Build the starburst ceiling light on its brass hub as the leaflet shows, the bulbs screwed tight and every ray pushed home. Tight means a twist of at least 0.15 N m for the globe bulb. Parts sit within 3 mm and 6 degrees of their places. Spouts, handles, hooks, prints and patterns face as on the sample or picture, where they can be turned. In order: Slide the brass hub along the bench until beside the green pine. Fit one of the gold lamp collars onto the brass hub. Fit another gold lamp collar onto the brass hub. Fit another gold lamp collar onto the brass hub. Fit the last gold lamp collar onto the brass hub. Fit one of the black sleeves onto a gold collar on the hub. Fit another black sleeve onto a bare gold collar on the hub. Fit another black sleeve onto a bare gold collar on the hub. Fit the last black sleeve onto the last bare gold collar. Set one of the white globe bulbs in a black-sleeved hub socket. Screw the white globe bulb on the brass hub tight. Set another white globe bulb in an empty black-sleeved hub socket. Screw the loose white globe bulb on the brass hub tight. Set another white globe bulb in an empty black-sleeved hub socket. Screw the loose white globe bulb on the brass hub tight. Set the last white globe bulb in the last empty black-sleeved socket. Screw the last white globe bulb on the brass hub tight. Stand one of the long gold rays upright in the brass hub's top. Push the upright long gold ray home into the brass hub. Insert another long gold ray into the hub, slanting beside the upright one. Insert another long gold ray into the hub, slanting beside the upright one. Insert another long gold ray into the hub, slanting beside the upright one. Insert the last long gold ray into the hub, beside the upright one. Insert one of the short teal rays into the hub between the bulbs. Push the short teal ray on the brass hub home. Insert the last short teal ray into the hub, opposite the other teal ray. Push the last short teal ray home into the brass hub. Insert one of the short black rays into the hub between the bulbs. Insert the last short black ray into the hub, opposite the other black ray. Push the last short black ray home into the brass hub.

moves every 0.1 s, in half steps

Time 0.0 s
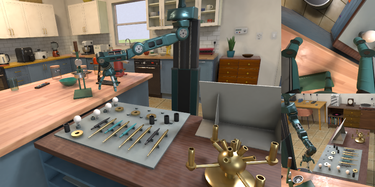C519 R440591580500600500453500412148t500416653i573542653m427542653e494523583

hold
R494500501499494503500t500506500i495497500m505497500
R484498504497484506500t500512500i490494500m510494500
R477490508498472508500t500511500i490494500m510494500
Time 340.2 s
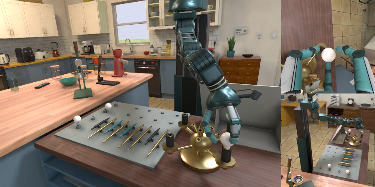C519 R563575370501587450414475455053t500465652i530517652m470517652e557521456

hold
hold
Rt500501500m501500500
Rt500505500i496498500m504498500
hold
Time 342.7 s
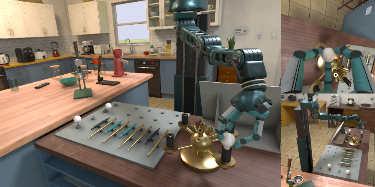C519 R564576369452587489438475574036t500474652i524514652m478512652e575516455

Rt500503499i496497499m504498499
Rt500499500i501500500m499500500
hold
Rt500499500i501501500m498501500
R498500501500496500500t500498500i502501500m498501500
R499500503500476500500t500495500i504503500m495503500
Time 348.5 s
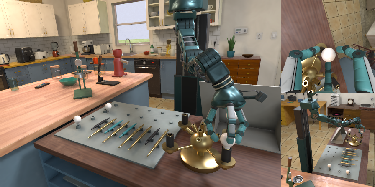C519 R563576370490587451406475475053t500465652i530517652m470517652e559528459

R496500499500448500500
R498498501500472500500
R501498502
hold
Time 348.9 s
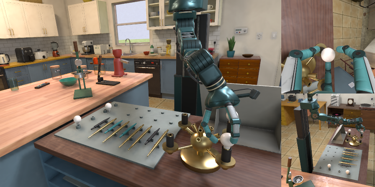C519 R563575370502586450415475454053t500465652i530517652m470517652e556519456

hold
Rt500504500i496498500m503498500
Rt500505500m504498500
Rt500505500i496498500m504498500
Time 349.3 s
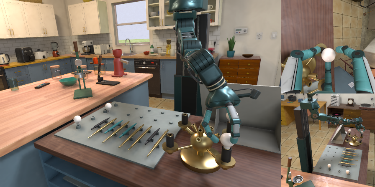C519 R563575370502586450415475454047t500469652i528516652m472516652e556519456

Rt500505500i496498500m504498500
Rt500505500i496498500m504498500
Rt500505500i496498500m504498500
Rt500501500i499500500m501500500
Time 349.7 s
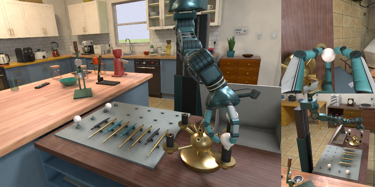C519 R563575370502586450415475454039t500474653i524514653m476514653e556519456

R500500500500504500500t500504498i494497498m506497498
R499502498500524500500t500509496i489494495m511494495
R502502499500546500500t500511496i486492494m514492494
R504500501500558500500t500511496
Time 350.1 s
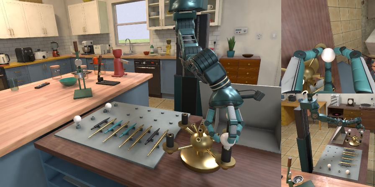C519 R563576370491587451407475474036t500474652i523513652m477513652e558526458

R506500498500572500500
R506500498500586500500m512493495
R506500498500592500500
R505500496500592500500
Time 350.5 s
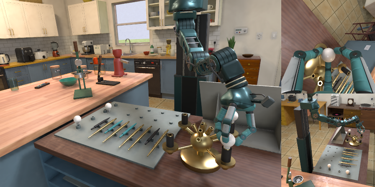C519 R563576369464587466409475532036t500474652i523513652m477513652e566532460

R503500497500578500500
R501500497498562501500
R501500497498554501500
R499500498500544500500
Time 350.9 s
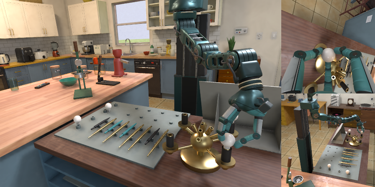C519 R564576369452586484432475569036t500474652i523513652m477513652e573523457

R500500500500524500500
hold
hold
hold
